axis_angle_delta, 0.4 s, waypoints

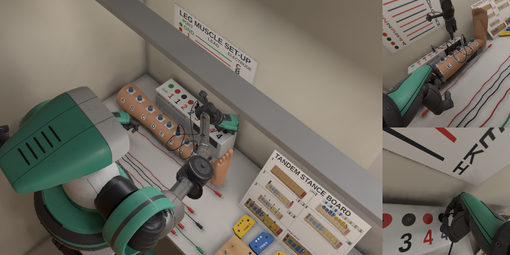R 634 -3 960, 6 0 -100, 87 -50 5, 1, tips 18 34 107, 18 55 109, 6 45 63, -10 43 56, -21 42 51. L 329 263 939, 13 -32 -94, -91 33 -24, 11, tips 17 -29 107, 18 -66 108, 6 -44 74, -10 -40 66, -22 -39 59. Base. Camera -256 -584 2420, 44 38 -81, 71 -70 6

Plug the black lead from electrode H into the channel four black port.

right position: -0.1 0.1 -0.5; rotation: -0.11 0.99 -0.03 0.6; gripper: 0.0; thumb: 0.3 2.5 -1.6; index: 0.7 -2.7 -2.2; middle: 0.0 0.0 0.1; ring: 0.0 0.0 0.0; little: 0.0 0.0 0.0
left position: 0.2 0.0 -0.1; rotation: -0.16 0.99 -0.03 0.2; gripper: 1.2; thumb: 0.0 0.1 0.0; index: 0.0 0.0 0.0; middle: 0.0 0.0 0.0; little: 0.0 0.0 0.0
base: 0.0 0.0 0.0
